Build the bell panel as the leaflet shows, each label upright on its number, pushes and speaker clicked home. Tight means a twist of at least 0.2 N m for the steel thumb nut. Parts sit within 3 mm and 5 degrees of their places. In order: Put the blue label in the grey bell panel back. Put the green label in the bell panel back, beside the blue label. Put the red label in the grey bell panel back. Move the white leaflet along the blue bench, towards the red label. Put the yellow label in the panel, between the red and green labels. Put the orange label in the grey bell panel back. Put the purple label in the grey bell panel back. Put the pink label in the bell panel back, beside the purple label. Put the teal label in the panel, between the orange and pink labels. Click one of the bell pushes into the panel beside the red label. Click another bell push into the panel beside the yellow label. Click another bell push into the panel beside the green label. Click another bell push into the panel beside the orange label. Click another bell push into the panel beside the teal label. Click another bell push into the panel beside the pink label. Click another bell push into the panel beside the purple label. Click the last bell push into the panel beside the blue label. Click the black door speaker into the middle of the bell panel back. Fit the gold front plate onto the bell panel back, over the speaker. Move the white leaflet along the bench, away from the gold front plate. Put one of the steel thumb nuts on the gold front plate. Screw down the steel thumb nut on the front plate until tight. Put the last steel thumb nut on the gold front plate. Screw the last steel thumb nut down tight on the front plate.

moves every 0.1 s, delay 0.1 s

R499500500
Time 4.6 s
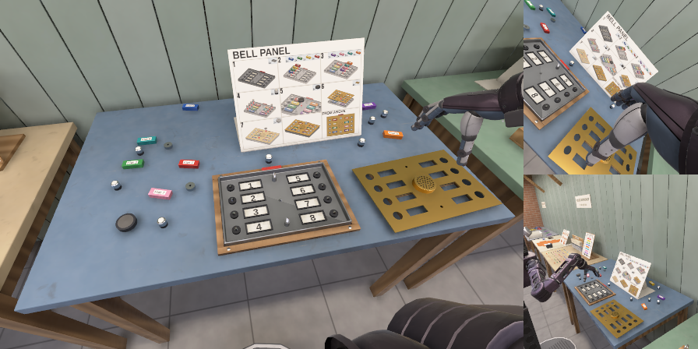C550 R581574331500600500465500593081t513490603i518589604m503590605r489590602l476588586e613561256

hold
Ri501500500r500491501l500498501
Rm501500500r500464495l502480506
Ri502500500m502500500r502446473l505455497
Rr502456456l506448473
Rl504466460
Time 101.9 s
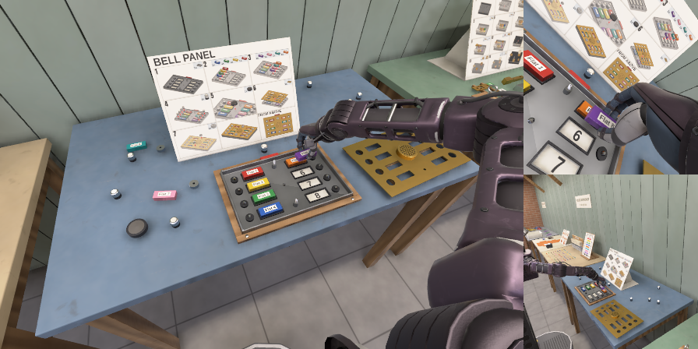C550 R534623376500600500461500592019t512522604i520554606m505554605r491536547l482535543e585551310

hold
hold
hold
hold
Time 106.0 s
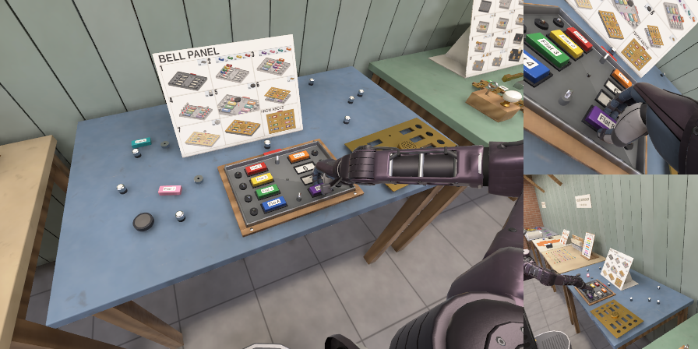C550 R543635354499600501467499594021t512520604i519554606m505555605r491536547l482535543e597557296

R499486500t500496500i500505499m500505500
R497473499t500501500i500501500m500501500
R488469499500501500500t500497500i500506500m500505500r500499504l500500502
R476475499500502500500r500499503l500498504e493491510
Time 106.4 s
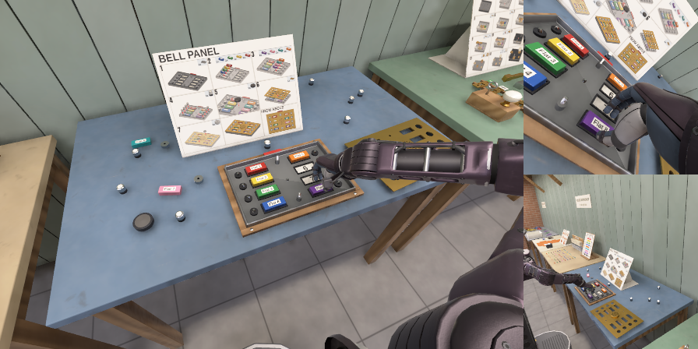C550 R542628354499600501467499595028t512518604i519558605m505558605r491536547l482535543e599556295

R458485500500503500500t501497500m500505500r500498504l501497504e479493525
R445493500500504500500r500499504l501498504e466495536
R437498500500505500500l500500502
R436499500500506500500i501501500r500501503l500500502
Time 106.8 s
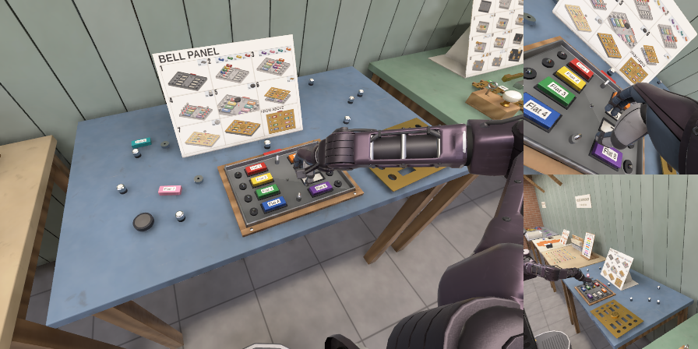C550 R526623354499600501472499596036t513515604i519563605m505563605r492534553l482533548e592553302

R437499499500505500500r500500502
R437499499500505500500l500500501e443502533
R437500499500505500500l500500501
R437499500500505499500
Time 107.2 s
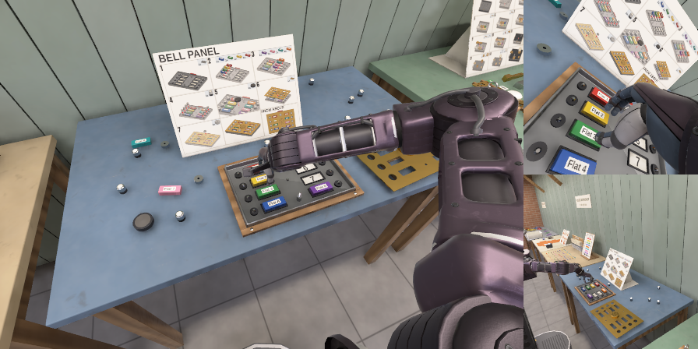C550 R500623354499600501479499598036t513515604i520564605m505564605r492534555l482533550e567553319

R437500499500505500500
R437499499500505500500e438504513
R437500498500505500500e437505508
R437499499500505500500e435498503
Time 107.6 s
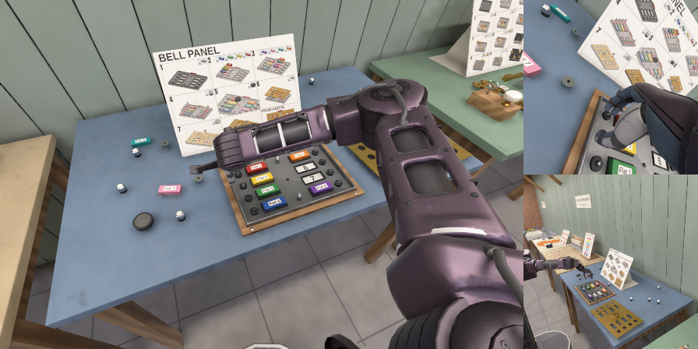C550 R479623355500600500485500599036t513515604i520564605m505564605r492534555l482533550e550556324

R438500499500505500500e434498498
R438499499501505500500e435498492
R439502499501505500500e435509487
R441506499501505500500e437515481
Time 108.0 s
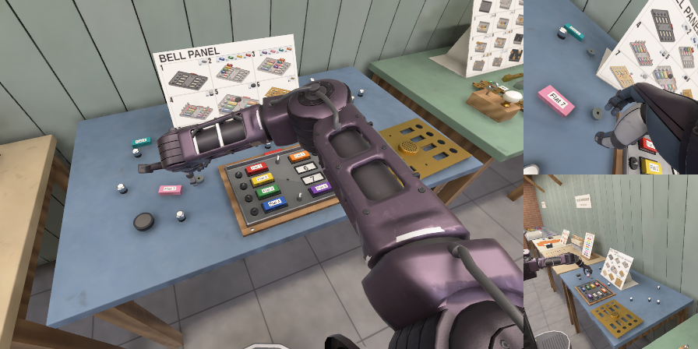C550 R455624355500600500492500600036t513515604i520564605m505564605r492534555l482533550e524556324

R453514498e451518480
R468514499501502501500
R484512499
hold
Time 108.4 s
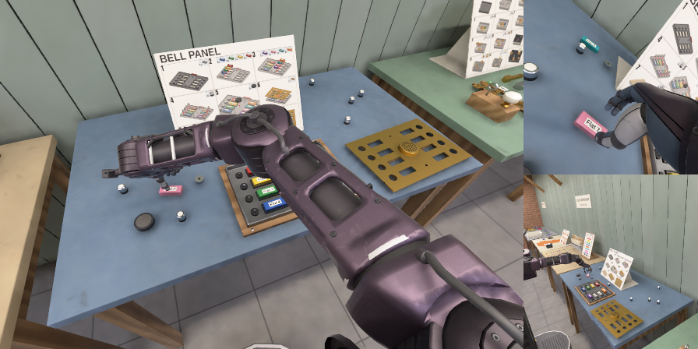C550 R439628355500600500497500600036t513515604i520564605m505564605r492534555l482533550e505562317

hold
R501500499500500500500
hold
hold
R500507498
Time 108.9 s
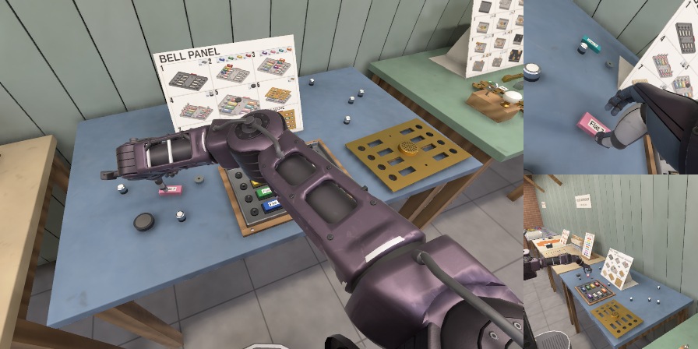C550 R438629355500600500497500600036t513515604i520564605m505564605r492534555l482533550e502563316

R500514497t500505500i500494500m500496500
R500519496e500519496
R500517497t500505500i500494500m500496500e501521496
R500511498501501500500t500504500i500494500m500496500e499516497
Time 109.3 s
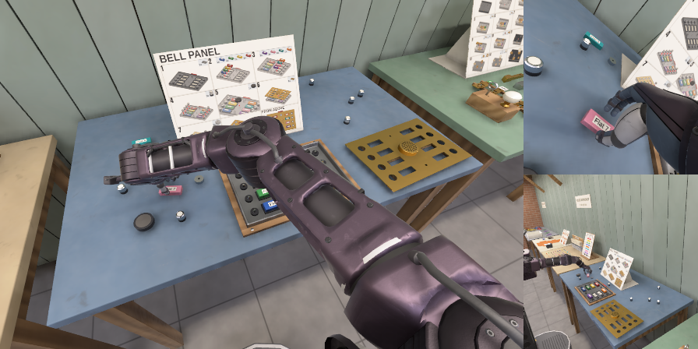C550 R438634354500600500497500600030t513518604i520560606m505561605r492534555l482533550e502566315

Rt500504500i500494500m500496500
Rt500504500i500494500m500496500
Rt500499500i499499499m500496500
R500500499m500496500
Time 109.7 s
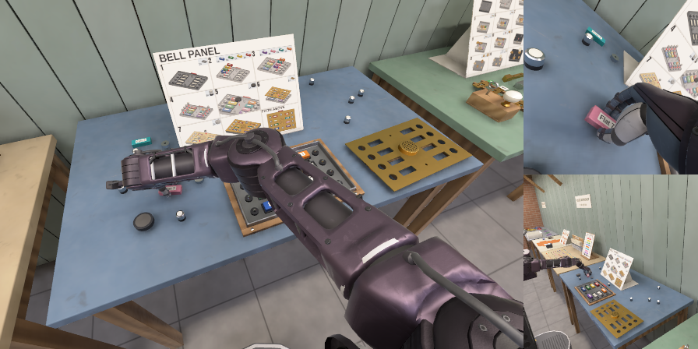C550 R438636354500600500498500600022t513521605i521555606m505556605r492534555l482533550e502570315

Rt500502499i499497499m500501500
Rt501509498i500494499m500499499
Rt501515497i499492499m500497499r500500498l501500498
Rt501517496i499491498m500494498
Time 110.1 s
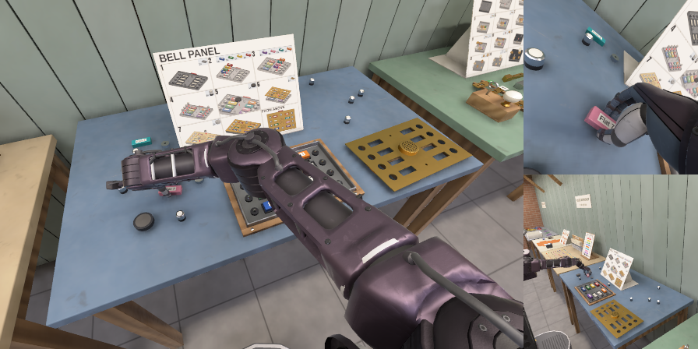C550 R438636354500600500498500600022t513520604i520554605m505555605r492534555l482533550e502570315

Rr500500497
Rt502515496i499490497l501500498
Rr500500498
Rr500500498l500500498
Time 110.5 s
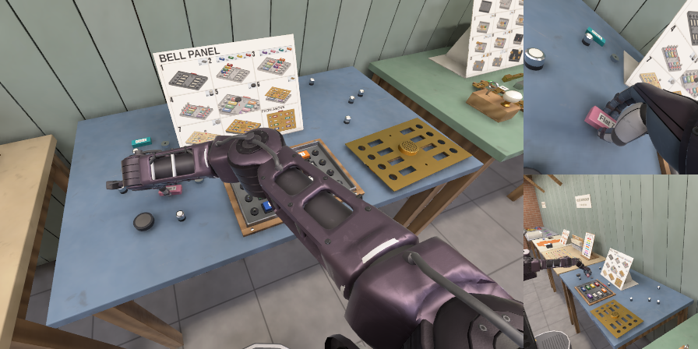C550 R438636354500600500498500600019t512522604i520553606m505555605r492534553l483533548e502570315

hold
Rr500500498l500500498
hold
R500500498r500500498l500501498
R500493498
R500481499
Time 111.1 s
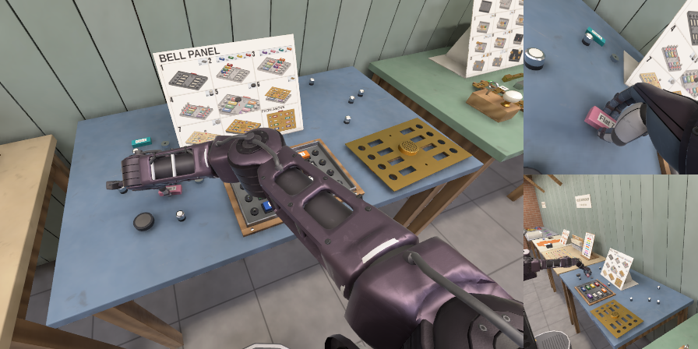C550 R438636354500600500498500600019t512522604i521553606m506555605r492533549l482533544e502570315

R506471500500499500500t503514496i498490497r500501499l500501499
R516470501
R531476503499498499500e531474518
R545483505498497498500e543476519
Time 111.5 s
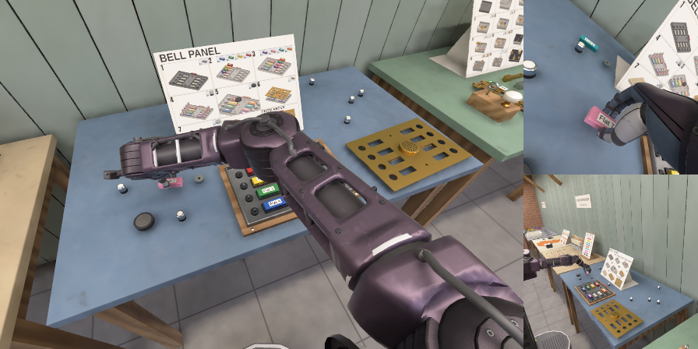C550 R442626354500600500497500600019t513522604i521553606m506555605r492534548l482535543e507565318

R555490505498496498500t502515496r500501499
R560495506498495498500
R561498506498495498500
R561499506498496498500
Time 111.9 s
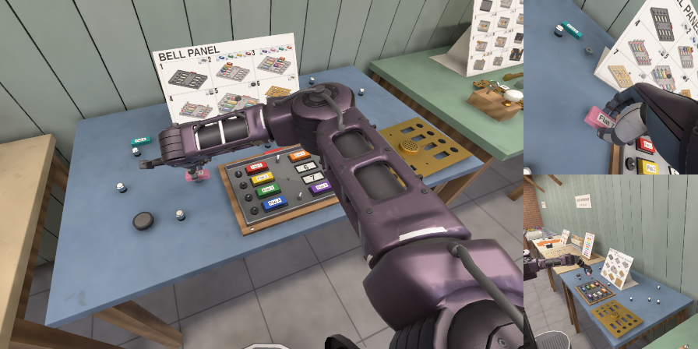C550 R463622356502600499491502600019t513522604i521553606m506555605r492535547l482535543e526557324

R560500505498496498500e559493499
R561500505498496498500e557491496
R561500506498495498500e555490492
R560500505498495498500
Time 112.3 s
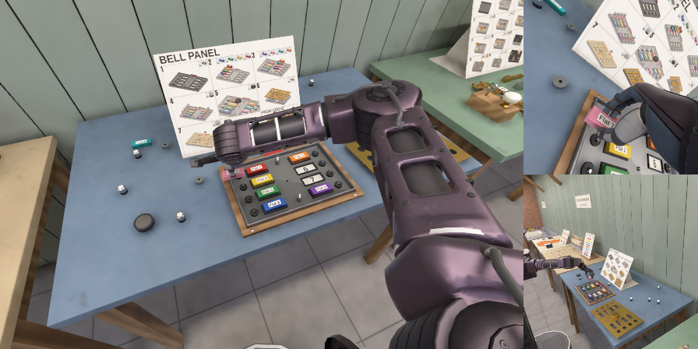C550 R486623359504600497485504599019t513522604i521553606m506555605r492535547l482535543e548555325

R560497506499496498500
R560499506499496498500
R560500506499496498500
R559500506498496498500e544496477
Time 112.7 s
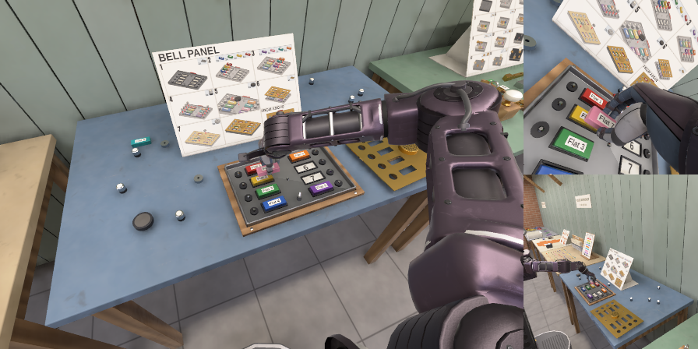C550 R509622361507600495480506598019t513522604i521553606m506555605r492535547l482535543e568553319

R559504505498496498500e540496476
R557510506499496498500e535498476
R549517504499496498500
R536519503
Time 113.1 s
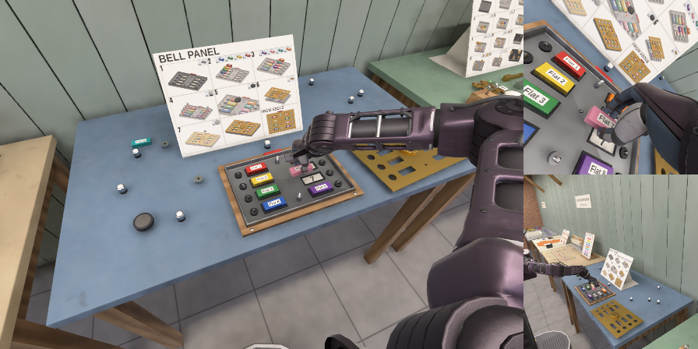C550 R534627364510599494474509596019t513522604i521553606m506555605r492535547l482535543e586553308

R522516502i498489496r499501500
R509508501500499500500
hold
R499500499
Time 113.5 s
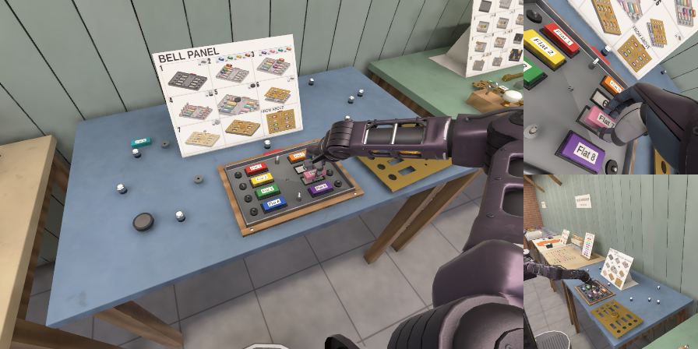C550 R540631364510599493472509596019t513522604i521553606m506554605r491536547l482535543e588555306

hold
hold
R499502499
R498506499501499500500
R497507500
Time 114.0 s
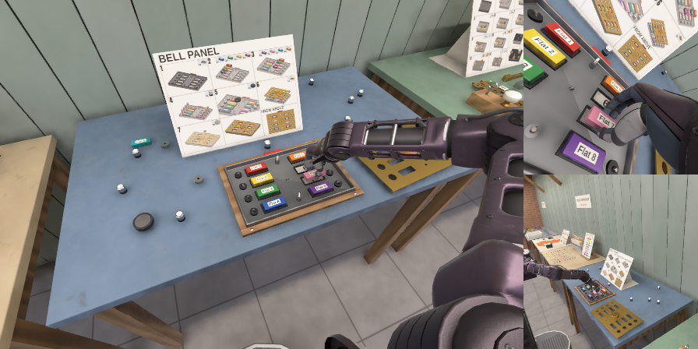C550 R540632364510599493472509596019t513522604i521553606m506554605r491536547l482535543e588555306

R497506501501499501500
R499505499505500506500
R502506497509500511500
R502504497508500510500
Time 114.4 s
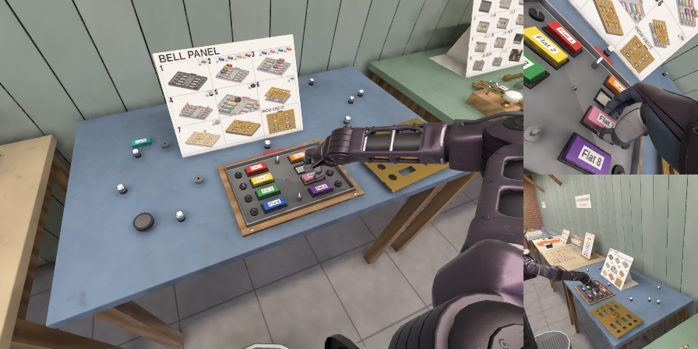C550 R539634365506600497471504596019t513522605i520553605m505554605r491536547l482535543e588556306

hold
R499500499
Rt503515496
hold
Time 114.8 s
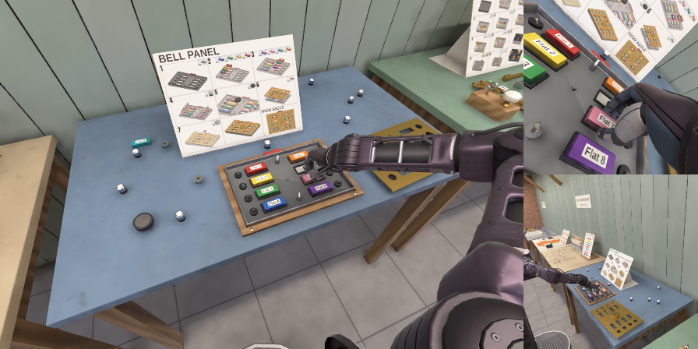C550 R539635364499600503471497596019t513522604i520553605m505554605r491536547l482535543e591558303

Rt502507498i499494498m500498499
Rt499500500i500499500m500499500
Rt500498500i500502500m500502500
Rt500496500i500504500m500504500
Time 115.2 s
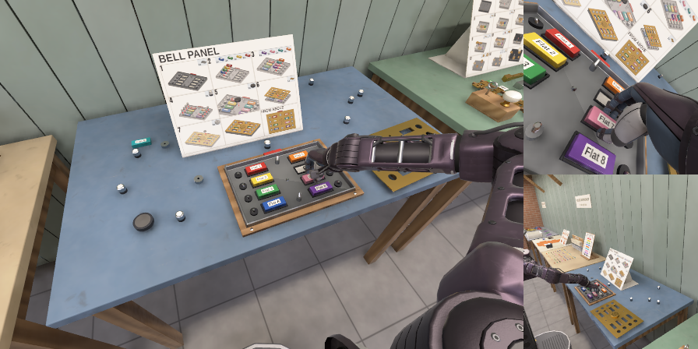C550 R539635364499600503471497596021t513520605i521553606m506555605r491536547l482535543e591558303

R500492499t500495500i500509500m500507500r500500501l500500501
R500478499t500496500r500499504l501498502
R495469496500502500500i499507500m500506500r500499503l500499504
R486471489500505500500m500503500r500499505l500499503
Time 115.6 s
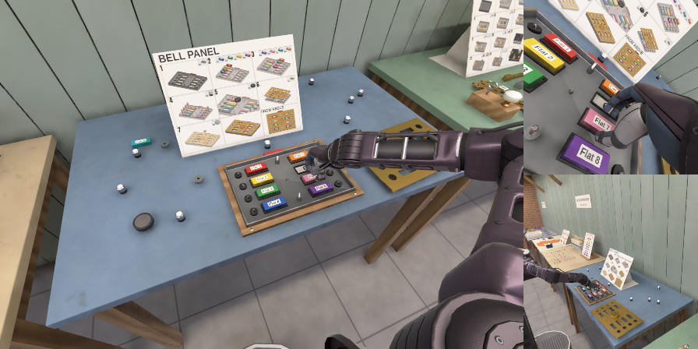C550 R539630364499600503471497596033t513516605i521562606m506561605r491535550l482534544e592557302

R474480481499510500500r500499504
R462489473499514499500r500499504l500500501e484497516
R459495471498515499500l501500501
R465498475499513499500l501500501
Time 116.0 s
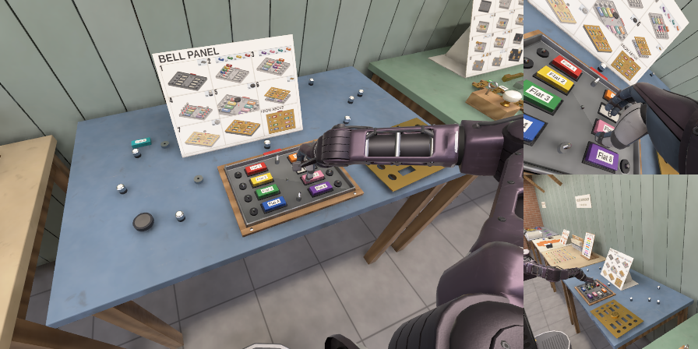C550 R527623355500600502487498599036t513515605i520564606m506563605r491534555l482533547e588555306

R477499483499509500500l501500501
R489500491l500500501
Rl500500501
Rl500500502
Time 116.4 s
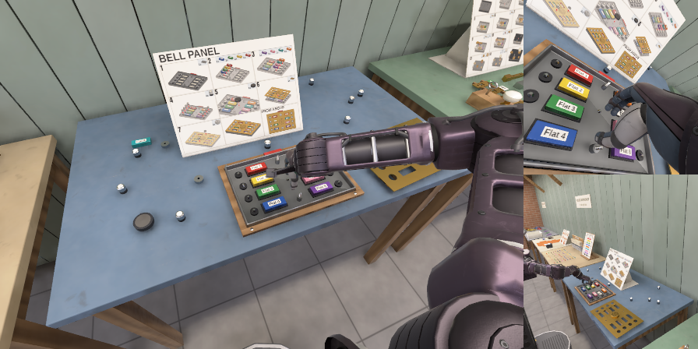C550 R521623351500600501495499600036t513515605i520564606m506563605r491534555l482533548e584556309

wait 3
R499500499
R498500499
hold
hold
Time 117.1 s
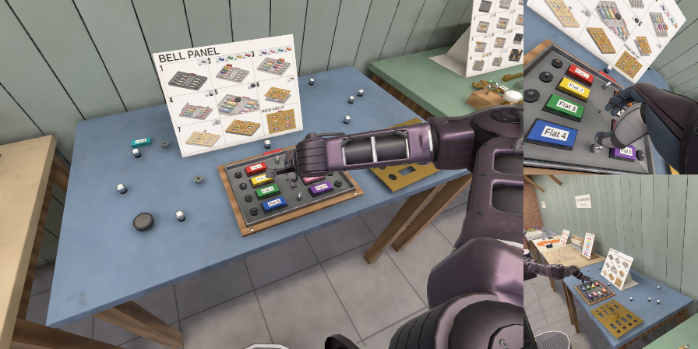C550 R521623351500600501495499600036t513515605i520564606m506563605r491534555l482533550e584556309

hold
B500500501
B504501508
B511502520
B519505536
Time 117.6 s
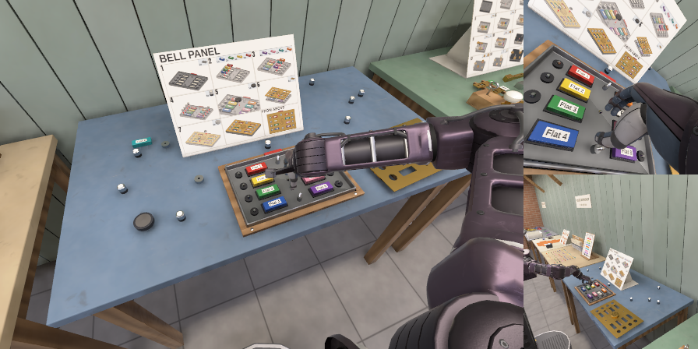C550 R521623351500600501495499600036t513515605i520564606m506563605r491534555l482533550e584556310

B525507550
B531509562
B535510570
B538511575
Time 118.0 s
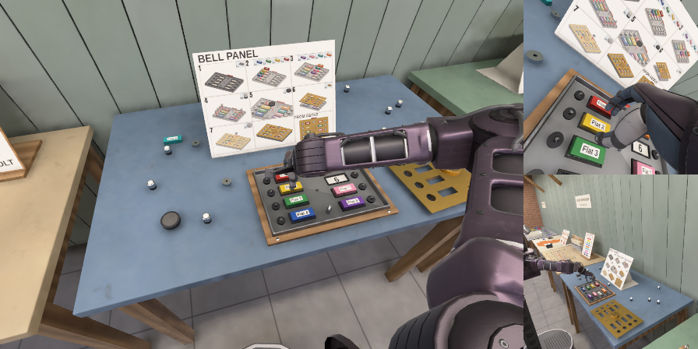C550 R521623351500600501495499600036t513515605i520564606m506563605r491534555l482533550e584556310

B539511576
B539511576
B536510573
B531509564
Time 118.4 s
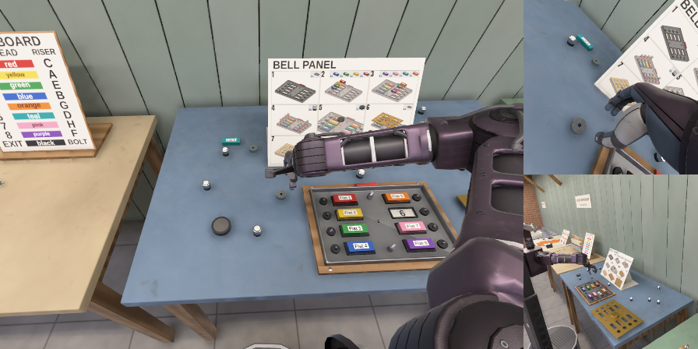C550 R521623351500600501495499600036t513515605i520564606m506563605r491534555l482533550e584556310

B527507554
B521505540
B513503525
B506502511
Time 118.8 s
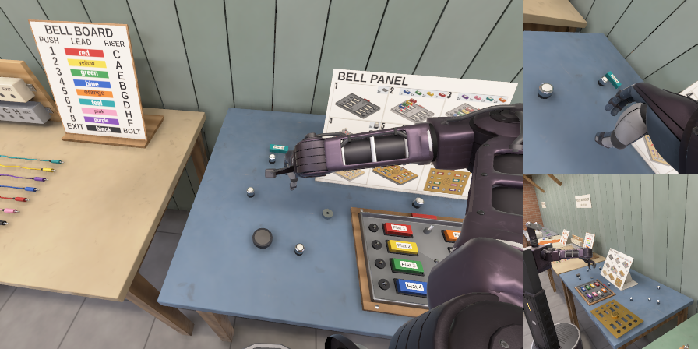C550 R521623351500600500495500600036t513515605i520564606m506563605r491534555l482533550e585556309

hold
hold
hold
hold
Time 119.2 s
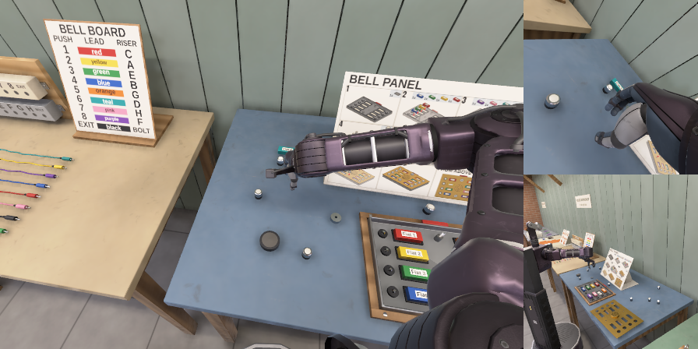C550 R521623351500600501495499600036t513515605i520564606m506563605r491534555l482533550e584556310

hold
hold
R500499501
R500499511500502500500
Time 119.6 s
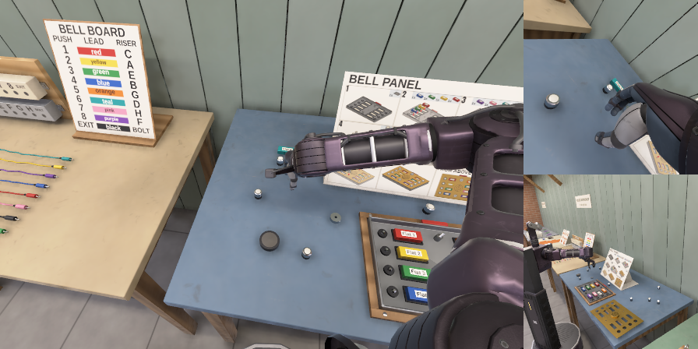C550 R521623351500600501495499600036t513515605i520564606m506563605r491534555l482533550e584556309

R501499525500505500500
R501499539500507500500
R502499549500509500500
R502499554500509500500
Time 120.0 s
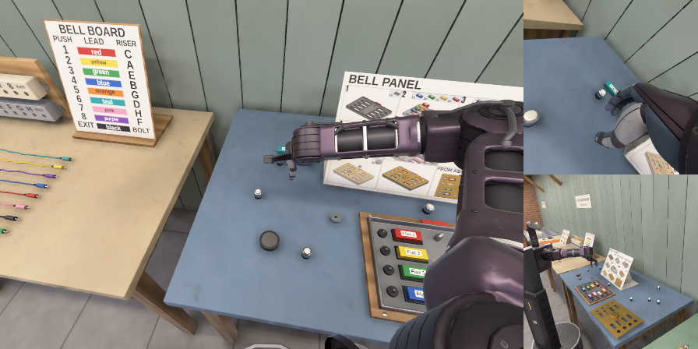C550 R522623362500600500501500600036t513515605i520564606m506563605r491534555l482533550e581556312

R502500555500510500500e472500516
R502503555501510500500e467503517
R502507551501509500500e465507516
R502512540501507499500e470510511
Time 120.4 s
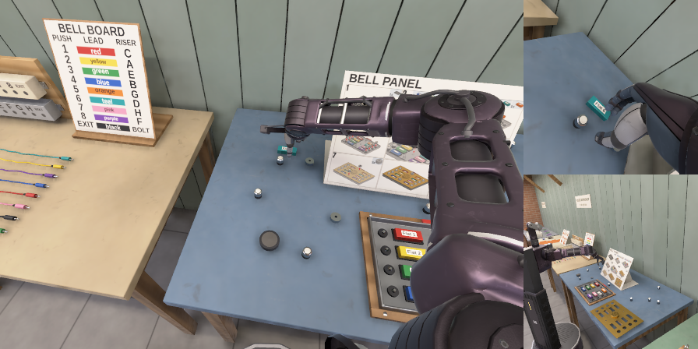C550 R523624383500600499514501599036t513515605i520564606m506563605r491534555l482533550e571556318

R502515528501505500500e474511509
R501511514e486508504
R500505505501501500500
hold
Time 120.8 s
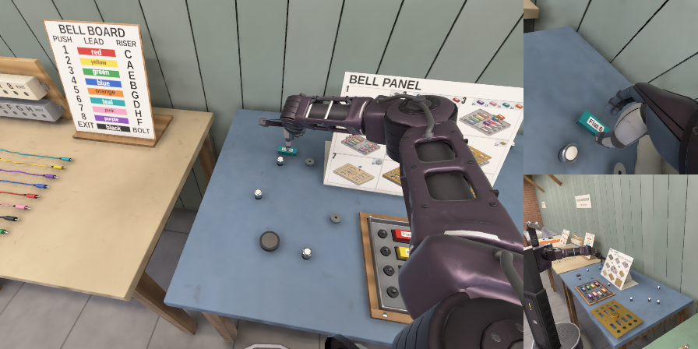C550 R524629393499600500520501598036t513515605i520564606m506563605r491534555l482533550e561560321

hold
R498506498
R497514498t500505500i500494500m500495500
R497519498
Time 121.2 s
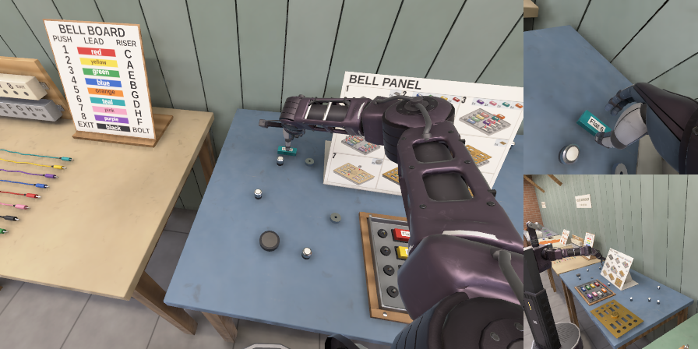C550 R523630393500600500520500598036t513515605i520564606m506563605r491534555l482533550e560560321

R499517499t500505500i500494500
R500511498t500505500i500494500m500495500
Rt500504500i500494500
Rt500505500i500494500m500495500
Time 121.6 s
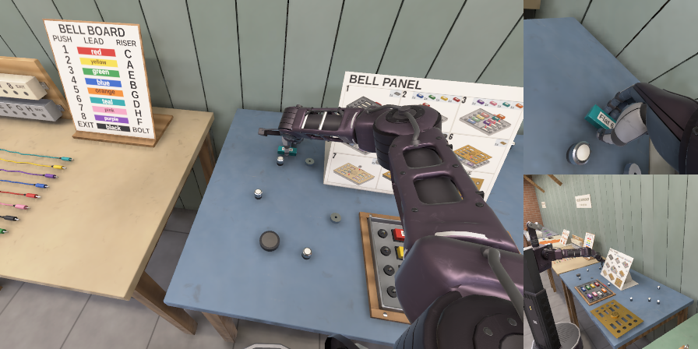C550 R523636393500600500520500598023t513521605i520556606m506557605r491534555l482533550e558564321

Rt500500499i500499499m500495500
Rt500504499i500497499m500499500
Rt501510497i499495498m499498498r500500499l500500499
Rt501516496i499492498m499496498r500500497l501500498
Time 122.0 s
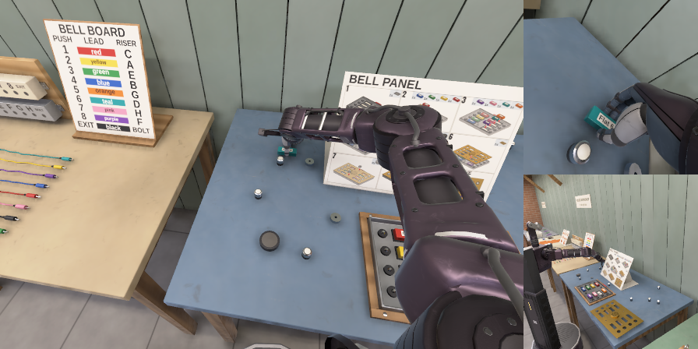C550 R523636393500600500520500598021t512520605i520554605m506555605r491534555l482533550e558564321

R499499499t502516496m499495498
Ri499492498m500494498l501500498
R499492499r500500498l501500498
R500480499r500500498
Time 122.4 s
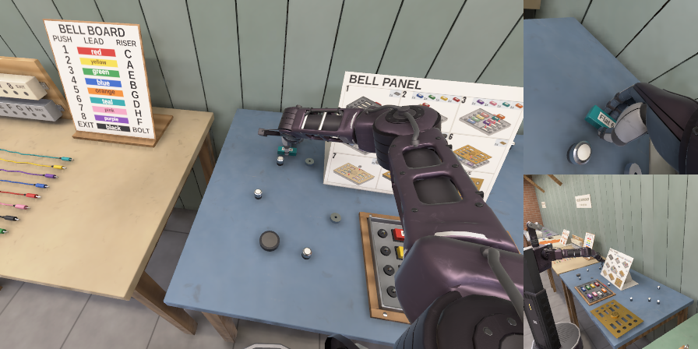C550 R523636393500600500520500598019t512523604i520554606m505555605r491534552l482533548e558564321

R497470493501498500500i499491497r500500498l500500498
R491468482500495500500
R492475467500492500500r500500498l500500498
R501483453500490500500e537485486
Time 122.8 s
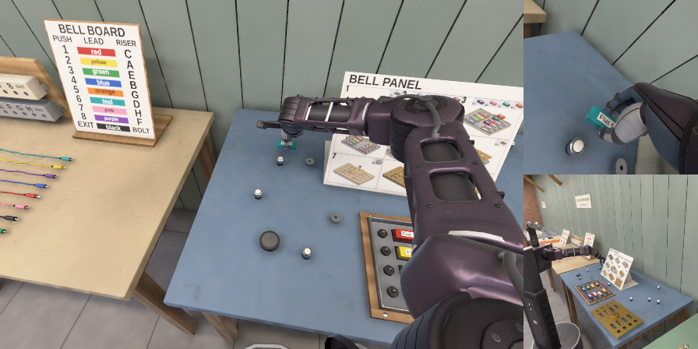C550 R521626389500600500516500599019t513522604i520554605m505555605r492533550l482533546e562560321

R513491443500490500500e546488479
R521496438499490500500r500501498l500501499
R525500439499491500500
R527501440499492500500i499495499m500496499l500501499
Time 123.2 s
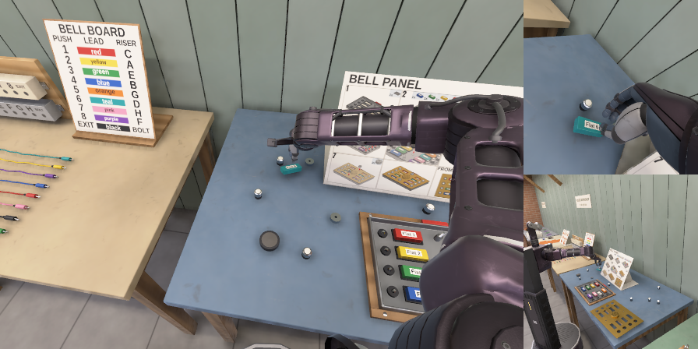C550 R526623369500600501503499600004t514533602i519547603m505550603r492534548l482534544e578555314

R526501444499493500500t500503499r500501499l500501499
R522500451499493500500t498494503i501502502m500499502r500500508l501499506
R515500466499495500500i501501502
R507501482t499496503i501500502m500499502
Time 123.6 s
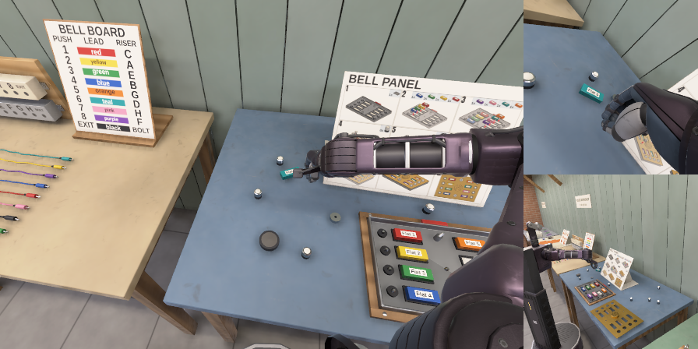C550 R535622349500600501493499600001t513534602i519547604m505548604r492534551l482534546e594556300

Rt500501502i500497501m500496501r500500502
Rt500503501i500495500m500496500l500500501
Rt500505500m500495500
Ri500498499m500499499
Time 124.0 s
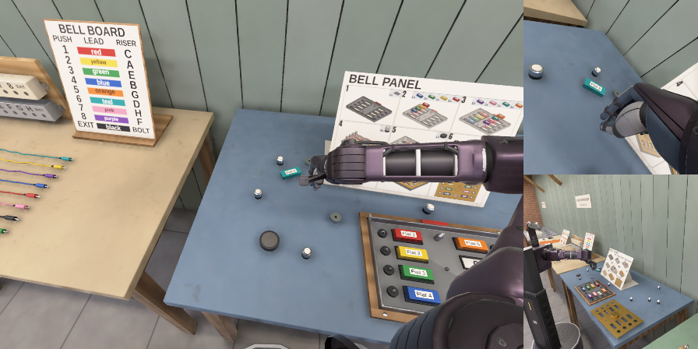C550 R536623346500600500492500600000t513533605i520544606m505545605r492534555l482533550e597556297

R494502508500497500500t500499500i500502500m500503500
R487505521500493500500t500490501i502511501m500512501
R479509536500488500500t500483500i501518500m500517500
R474511547500485500500t500483500i500518500m500516500
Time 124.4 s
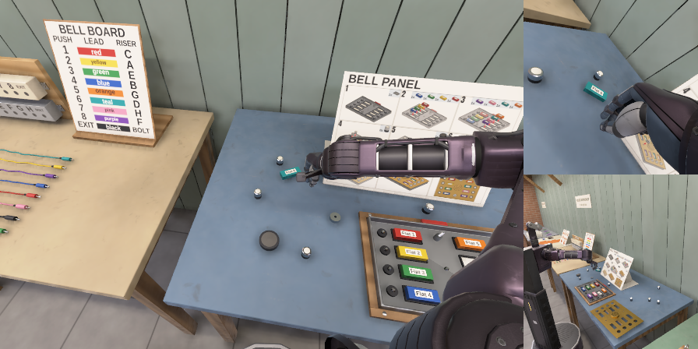C550 R533624352500600500487500599008t513529605i521549606m505551606r492534555l482533550e595556299

R474511546500485500500t500489499
R478509538501488500500e471499524
R486505523501492500500e482499514
R493501511
